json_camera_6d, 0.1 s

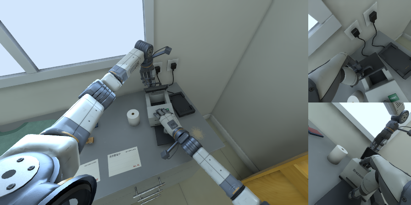R 34 105 662, -24 13 96, -46 -89 1, 93, tips 15 -7 124, 21 101 125, 3 101 125, -12 101 121, -28 101 104. L -4 -98 692, 19 85 49, 14 47 -87, 0, tips 17 -45 121, 23 -57 127, 4 -55 126, -11 -45 119, -28 -49 109. Camera 641, 0 -67 -74
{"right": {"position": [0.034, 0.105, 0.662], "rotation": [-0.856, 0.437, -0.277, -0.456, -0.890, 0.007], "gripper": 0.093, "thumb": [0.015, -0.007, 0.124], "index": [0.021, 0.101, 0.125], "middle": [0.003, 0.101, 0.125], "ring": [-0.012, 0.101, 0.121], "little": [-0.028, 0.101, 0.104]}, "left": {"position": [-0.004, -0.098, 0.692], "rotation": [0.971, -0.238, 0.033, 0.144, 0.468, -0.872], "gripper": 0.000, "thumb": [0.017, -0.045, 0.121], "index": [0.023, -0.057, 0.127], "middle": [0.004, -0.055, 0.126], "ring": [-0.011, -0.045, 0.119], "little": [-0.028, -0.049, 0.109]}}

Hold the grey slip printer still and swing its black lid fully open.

{"right": {"position": [0.033, 0.114, 0.666], "rotation": [-0.851, 0.444, -0.280, -0.470, -0.882, 0.029], "gripper": 0.078, "thumb": [0.015, -0.007, 0.124], "index": [0.024, 0.092, 0.127], "middle": [0.005, 0.096, 0.126], "ring": [-0.013, 0.102, 0.122], "little": [-0.028, 0.101, 0.104]}, "left": {"position": [-0.006, -0.097, 0.694], "rotation": [0.972, -0.230, 0.038, 0.145, 0.469, -0.871], "gripper": 0.000, "thumb": [0.017, -0.042, 0.121], "index": [0.022, -0.059, 0.127], "middle": [0.005, -0.057, 0.126], "ring": [-0.011, -0.048, 0.119], "little": [-0.028, -0.052, 0.109]}}
